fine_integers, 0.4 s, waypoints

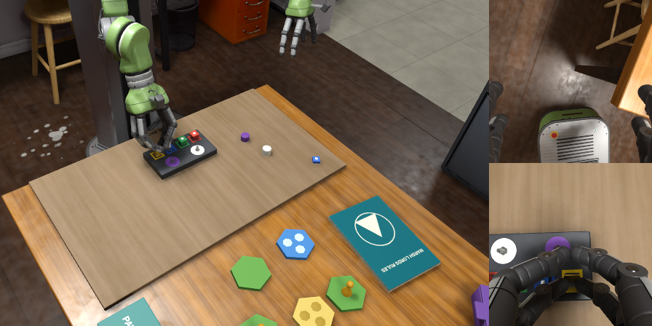R 417 -460 75, 39 -17 -90, -39 -92 0, 0, tips 18 -7 146, 18 7 146, -18 12 147, -18 -10 147. L 519 111 99, 19 -16 -97, -6 -99 15, 126, tips 18 74 147, 18 -74 147, -18 -74 147, -18 74 147. Camera 929 -1076 832, -29 64 -71, 87 49 7
41694,-46030,7475,29205,-5987,6542,0,1843,-653,14597,1842,672,14581,-1842,1232,14680,-1842,-967,14690,51930,11100,9917,29657,-721,2901,12610,1842,7400,14657,1842,-7408,14653,-1842,-7408,14653,-1842,7408,14653

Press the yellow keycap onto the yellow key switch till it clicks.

41680,-46075,6874,29200,-6003,6537,0,1843,-410,14506,1842,290,14409,-1842,616,14426,-1842,-358,14425,51931,11093,9917,29657,-722,2900,12610,1842,7401,14657,1842,-7408,14653,-1842,-7408,14653,-1842,7408,14653
